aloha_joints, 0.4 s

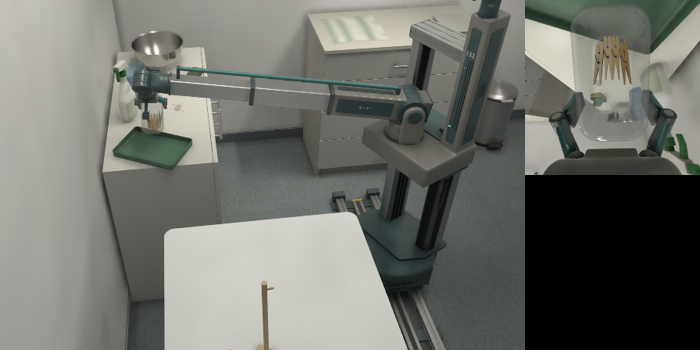R joints 32 97 275 275 -35 -96 -94, 828 -644 145, -30 -48 -83, 84 -54 0, 89. Torso joints 518. Base. Camera 1549 1221 1388, -43 -64 -64, -83 56 0
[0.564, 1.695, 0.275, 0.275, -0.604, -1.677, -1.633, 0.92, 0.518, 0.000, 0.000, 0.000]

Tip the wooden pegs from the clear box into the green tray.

[0.479, 1.638, 0.275, 0.275, -0.941, -1.680, -1.568, 0.87, 0.518, 0.000, 0.000, 0.000]
